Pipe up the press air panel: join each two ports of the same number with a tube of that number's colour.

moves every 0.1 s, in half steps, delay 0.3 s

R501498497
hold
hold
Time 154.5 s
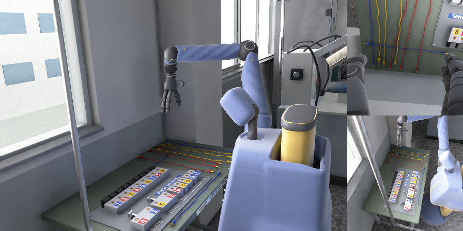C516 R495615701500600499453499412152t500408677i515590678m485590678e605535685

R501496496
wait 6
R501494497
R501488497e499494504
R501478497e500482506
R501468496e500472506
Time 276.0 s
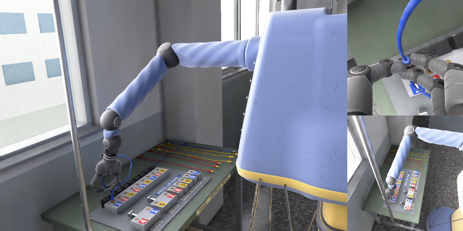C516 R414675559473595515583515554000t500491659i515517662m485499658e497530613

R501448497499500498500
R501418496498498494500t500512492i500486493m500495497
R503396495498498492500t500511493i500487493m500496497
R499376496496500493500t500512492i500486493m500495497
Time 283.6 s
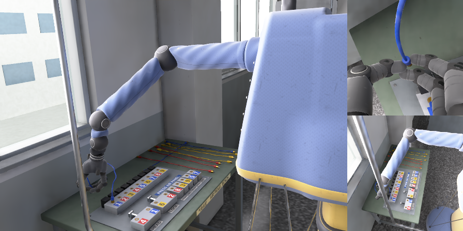C516 R399677562470595511582520553000t500491659i515517662m485500658e496533611

R501500496m500500499
hold
hold
Rm500499500
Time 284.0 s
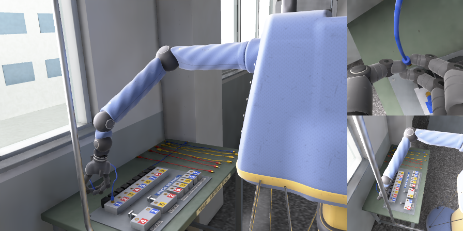C516 R400678561470595510582520553000t500491659i515517662m485500658e496534611

R503500497
R514506491
R523510487
R522510485
R521508485499500498500
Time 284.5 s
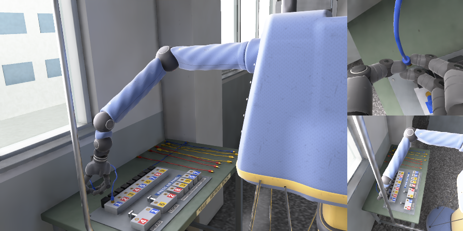C516 R401679561470595510582520553000t500491659i515518662m485500658e496534612

R516508491
R510504493
R508502493
R506498494
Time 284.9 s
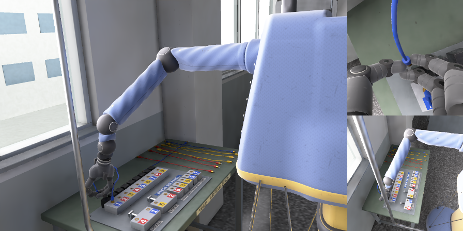C516 R406681559470595510582520553000t500491659i515518662m485500658e497536612

R506498494
R506498494
R507498496
R507498496t500505497i500491496
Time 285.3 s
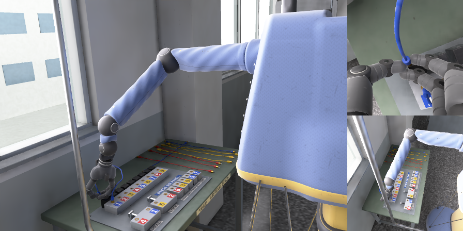C516 R407682558471595510582520553000t500491659i515518662m485500658e497536612

R506498494t500507496i500490495
Rt500508495i500489495m500498499
Rt500509494i500488494m500497498
R505498496t500510493i500487493m500496497
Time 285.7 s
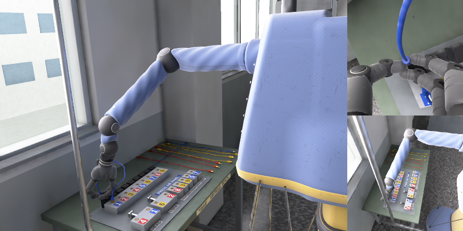C516 R408682557471595510582520553000t500490659i515518662m485500658e497536613

Rt500511492m500495497
R503496497t500512492i500486493
hold
hold
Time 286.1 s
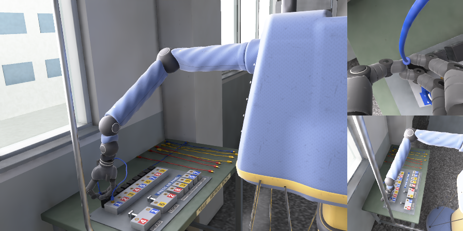C516 R409682557470595510582520553000t500490659i515518662m485500658e497536613

hold
hold
R503494497
R503490497
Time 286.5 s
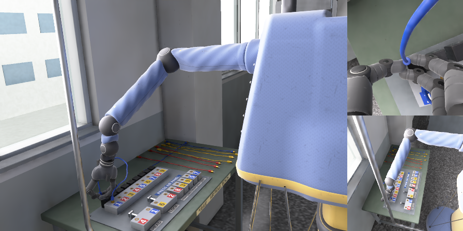C516 R408682557470595510582520553000t500490659i515518662m485499658e497536613

R503482497
R503478497
Rt500511492m500496497
Rt500508495i500489495m500499499
Rt500505497i500491496m500501500
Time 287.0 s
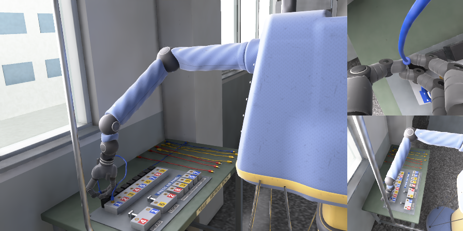C516 R409679557470595510582520553000t500491659i515518662m485499658e497534613

hold
hold
R513488500504500499500m500499500
R523480506508500498500t500508494i500489494m500497498
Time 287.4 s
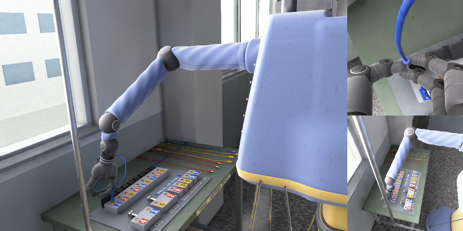C516 R409679557471595510582520553000t500491659i515518662m485500658e497534613

R525480507509500495500t500511493i500487493m500495497
R523484506507500496500i500486493
R513488502505500496500
hold
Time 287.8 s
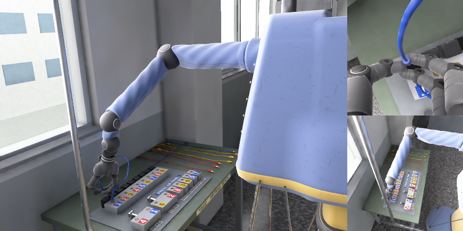C516 R413676559472595514583516554000t500491659i515518662m485500658e497531613

R499498498
hold
hold
hold
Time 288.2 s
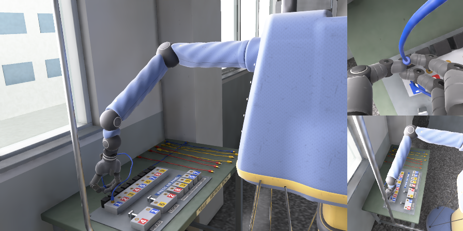C516 R414675559474595516583514554000t500491659i515518662m485500658e497530612

hold
hold
R501476497
R501448497497500499500
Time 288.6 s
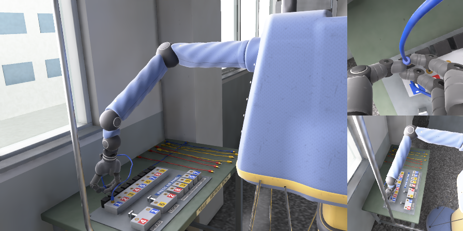C516 R414675559474595516583514554000t500491659i515518662m485500658e497530612

R501418497496500495500e509446508
R501396496496500493500
R498380494496500493500t500513491i500484492m500494496
R503372495496500493500t500515489i500482491m500492495
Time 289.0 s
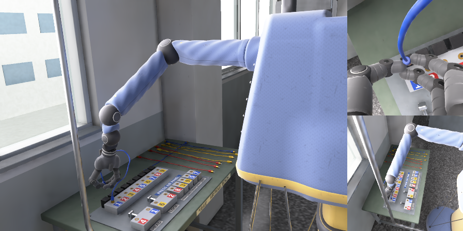C516 R414665559475596514583513554000t500491659i515518662m485500658e498522614

R506370494498500492500t500518487i500481489m500490493e520420504
R515372487497500490500t500519486i500479488m500489493e518422498
R536382474495500491500t500521483i500477486m500488491e525430505
R558394463496500493500t500522483i500476486m500487491
